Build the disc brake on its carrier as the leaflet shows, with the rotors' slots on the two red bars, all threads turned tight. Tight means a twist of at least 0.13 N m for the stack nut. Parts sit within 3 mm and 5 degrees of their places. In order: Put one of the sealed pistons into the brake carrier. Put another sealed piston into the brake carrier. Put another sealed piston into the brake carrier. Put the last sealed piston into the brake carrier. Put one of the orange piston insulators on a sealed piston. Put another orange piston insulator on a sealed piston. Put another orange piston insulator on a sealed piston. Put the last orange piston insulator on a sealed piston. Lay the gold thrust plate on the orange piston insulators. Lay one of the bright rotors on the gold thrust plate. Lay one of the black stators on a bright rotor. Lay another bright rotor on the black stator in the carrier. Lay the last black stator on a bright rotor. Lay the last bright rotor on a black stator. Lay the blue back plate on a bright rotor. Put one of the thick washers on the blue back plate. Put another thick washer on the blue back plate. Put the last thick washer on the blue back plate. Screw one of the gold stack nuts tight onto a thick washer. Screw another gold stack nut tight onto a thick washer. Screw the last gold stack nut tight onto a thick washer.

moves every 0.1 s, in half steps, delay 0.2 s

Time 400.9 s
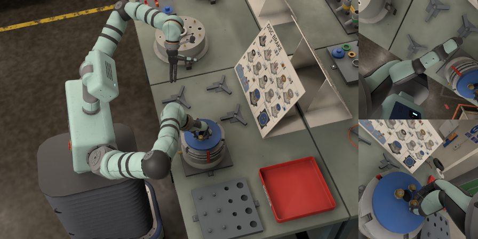C553 R492877515500600500600500508014t513525605i518553605m503552606e458807443 L468856576500541409519411459071t601496542i519411604m504415608e414829650

R498496499500548500500m500497499
R500496500500578500500
R501498498500602500500i499495499m500497499
R500496497498612499500t500510497
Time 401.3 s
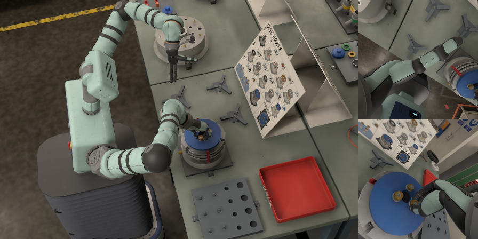C553 R492877515500600500599500487011t513527604i518551605m503552605e458805449 L468856576500541409519411459071t601496542i519411604m504415608e414829650

R500496497498614499500t501512496i499494498m500496498
R500498497498614499500t501513496
R498498496500612500500
R497496495501612498500i500493498m501495498
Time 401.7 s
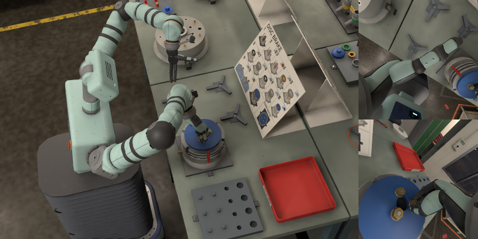C553 R493877515500600500558500418011t513527604i518550605m503551605e462802468 L468856577500541409519411459071t601496542i519411604m504415608e414829650

R497496495500612500500
R497498497500612500500
R497498497500612500500
R495498496500612500500
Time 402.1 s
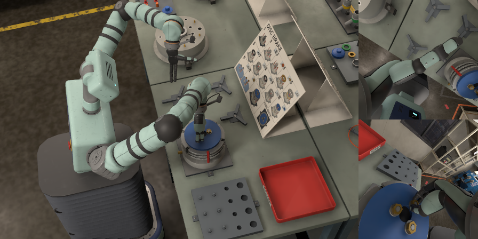C553 R493877514500600500474500403010t513528604i518550605m504551605e467808476 L468856577500541409519411459071t601496542i519411604m504415608e414829650

R495498496501612498500
R495498496501612498500e518540434
R495498496500612500500
R496498499500614500500
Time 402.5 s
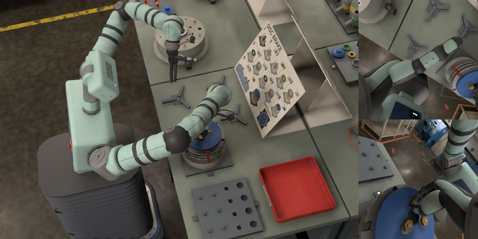C553 R493877514501600500410501457010t513528604i518550605m504551605e473817469 L468856576500541409519411459071t601496542i519411604m504415608e414829650

R496498499503614500500e483514413
R496498499503612500500
R496498499501614498500
R497498500501614498500
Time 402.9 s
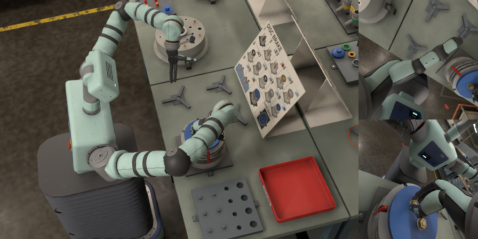C553 R492877514500600499409501541010t513528604i518550605m504551605e471822450 L468856576500541409519411459071t601496542i519411604m504415608e414829650

R497498500501614498500
R497498500501612498500e446474453
R497498500501606498500
R497498500503578497500
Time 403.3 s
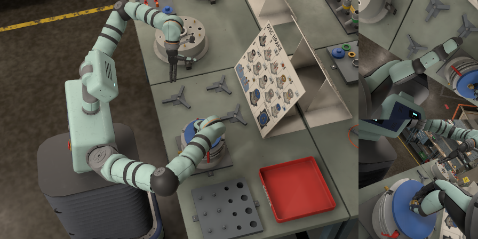C553 R492877514500600499473501596010t513528604i518550605m504551605e461820433 L468856576500541409519411459071t601496542i519411604m504415608e414829650

R497498500503548497500
R496498502500534500500e482460521
R496498502500530500500e469428547
R498498499498518499500
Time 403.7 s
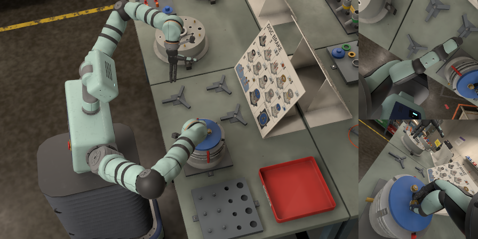C553 R492877514500600500532500595010t513528604i518550605m504551605e453813430 L468856576500541409519411459071t601496542i519411604m504415608e414829650

hold
Re501492508
hold
hold
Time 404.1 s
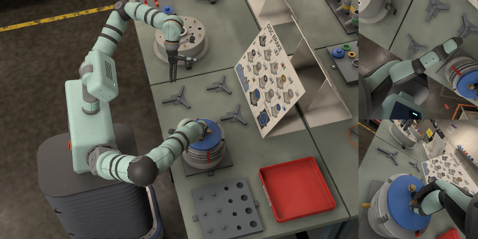C553 R492877515500600500546500589010t513527604i518549605m504551605e448804435 L468856577500541409518411459071t601496542i519411604m504415608e414829650

hold
R498498499500498500500t501508497i499496498m500497499
R498498499500494500500t500502500i500499500m500499500e511516491
R498498499500482500500t500499500i500501500m500501500e520534480
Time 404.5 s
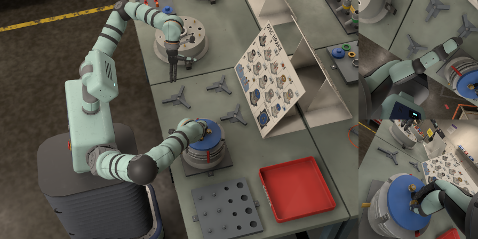C553 R492877515500600500545500589010t513527604i518549605m504551605e448803436 L468856576500541409519411459071t601496542i519411604m504415608e414829650

R497498497500466500500t500499500i500501500m500502500e531552474
R498498496500436500500t500498500i500502500m500503500
R498498496500408500500t500498500i500503500m500503500
R500498497500394500500t500495500i500506500m500506500
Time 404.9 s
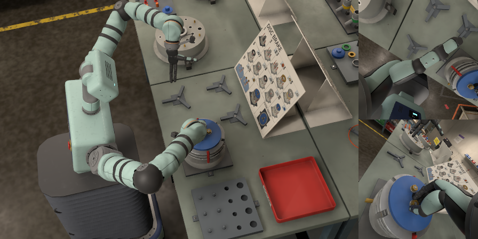C553 R492877514500600499526501597014t513526604i518551605m504553605e451810432 L468856576500541409518411459071t601496542i519411604m504415608e414829650

R498498499502390501500i500506500m500506501
R497498500502390501500i500505500m500504501
R499498502500392500500i500501500m500500501
R499498502499392502500m500499500
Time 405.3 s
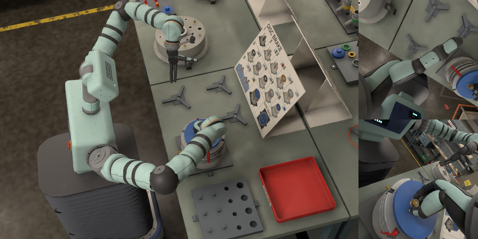C553 R492877514501600500449500586024t513521604i518558605m504559605e462819436 L468856576500542409519411459071t601496542i519411604m504415608e414829650

R497498500497392500500e535496594
R499496502498392499500
R500496500498392499500
R500496500496392499500
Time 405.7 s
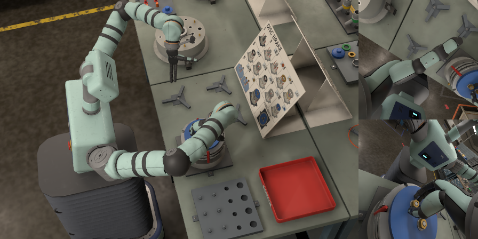C553 R492877514501600501402500520025t513520604i518558605m504558605e472821452 L468856576500542409519411459071t601496542i519411604m504415608e414829650

R499498502496392499500e489466583
R499498502497392497500
R499496502497390497500
R498496499498390499500
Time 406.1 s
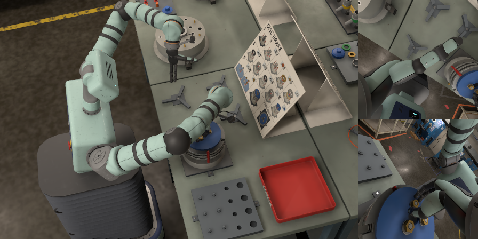C553 R493877514500600501418500442025t513520604i518558605m504558605e473816470 L468856577500541409519411459071t601496542i519411604m504415608e414829650

R498496499498392499500
R498496499500392497500
R498496499500392497500
R498496499498392499500
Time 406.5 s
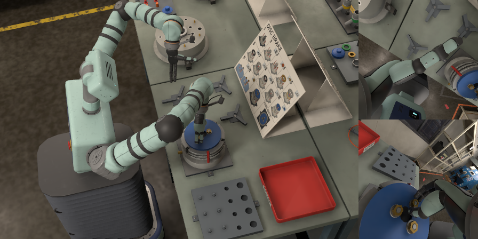C553 R493877515500600500488500401025t513520604i518558605m504558605e467808477 L468856577500541409519411459071t601496542i519411604m504415608e414829650

R498496499500394500500
R497498500500394500500
R496498499500394500500
R497496497500394500500
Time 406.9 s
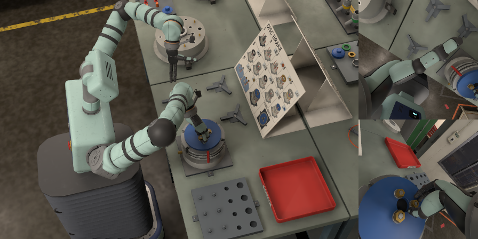C553 R493877515500600500565500424025t513520604i518558605m504558605e462802469 L468856577500541409519411459071t601496542i519411604m504415608e414829650

R497496497502398501500
R497498497502414501500
R497498497503436500500
R498496499503466500500
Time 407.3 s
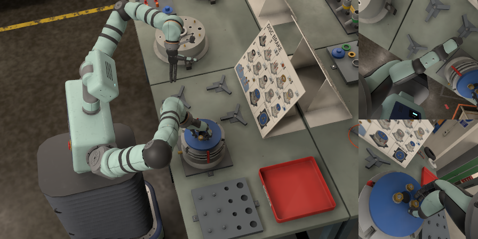C553 R492877515500600499600500494025t513520604i518558605m504558605e459804450 L468856576500541409519411459071t601496542i519411604m504415608e414829650

R498496499
hold
hold
hold
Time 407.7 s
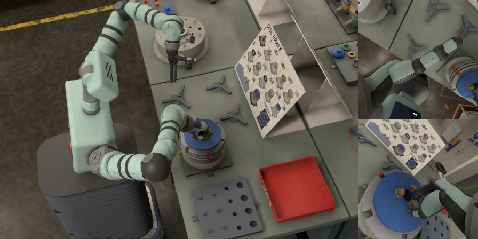C553 R492877515501600500599499516025t513520604i518558605m504558605e457808441 L468856576500541409519411459071t601496542i519411604m504415608e414829650

R498498499500500500500
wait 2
R498496499500504500500t500503500i500497500m500497500
R498496499500506500500t500505500i500495500m500495500
R498498499500506500500m500495500
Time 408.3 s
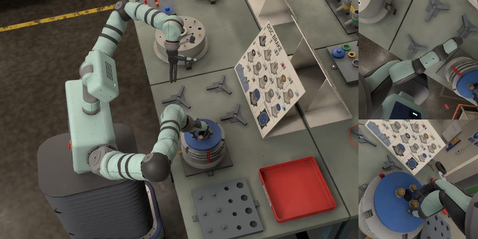C553 R492877515500600500599500516025t513520604i518558605m504558605e457808441 L468856576500541409519411459071t601496542i519411604m504415608e414829650

R498498499500504500500t500504500i500495500m500495500
R497496497500504500500t500504500i500496500m500496500
R497496497500508500500t500502499i500498499m500499499
R498498499500524500500t500507498i499496499m500498499
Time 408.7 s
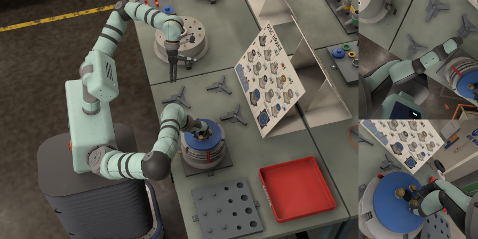C553 R492877515500600500599500512015t513525604i518553605m504553605e457808442 L468856576500541409519411459071t601496542i519411604m504415608e414829650

R498498499500544500500t501511496i499493497m500496498
R498496499500572500500t500510497i499494498e509472574
R501496498500596500500t500508498
R501498498498604499500
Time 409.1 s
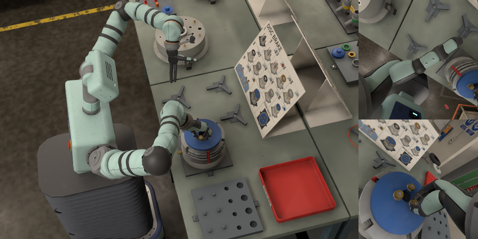C553 R492877515500600500600500493011t513527604i518551605m504552605e458806447 L468856576500541409519411459071t601496542i519411604m504415608e414829650

R500498497498604499500t500510497
R498498496500606500500t501512496i500494498m500496498
R498498496500606500500
R498498496500604500500t502512496i500493498m500495498
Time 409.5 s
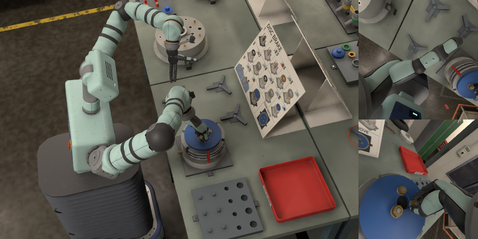C553 R493877515500600500567500426011t512527604i517550605m503551605e461802466 L468856577500541409519411459071t601496542i519411604m504415608e414829650

R498498496500604500500
R498496496500604500500
R497498497500604500500
R495498496500604500500
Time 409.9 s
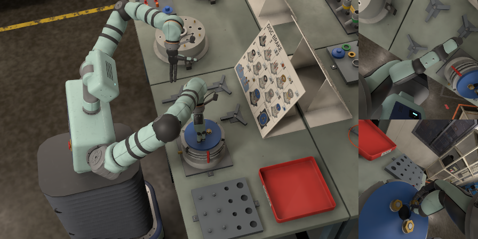C553 R493877514500600500492500400010t513528604i518550605m503552605e466806476 L468856577500541409519411459071t601496542i519411604m504415608e414829650

R495498496500604500500
R495498496500604500500
R495498496501604498500
R497498497501606498500
